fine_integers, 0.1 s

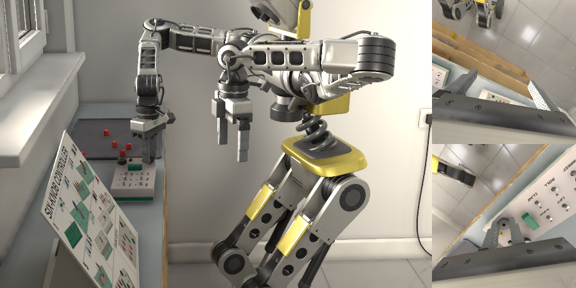R 407 -108 63, 0 0 -100, 74 67 0, 23. L 321 312 223, 0 0 -100, 0 100 0, 110. Base. Camera 830 1588 710, -33 -89 -33, -94 34 1
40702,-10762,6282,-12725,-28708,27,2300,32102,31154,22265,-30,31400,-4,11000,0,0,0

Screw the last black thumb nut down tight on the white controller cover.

40674,-10672,6182,-18828,-25094,-35,0,32121,31161,22254,-30,31404,-5,11000,1,1,0
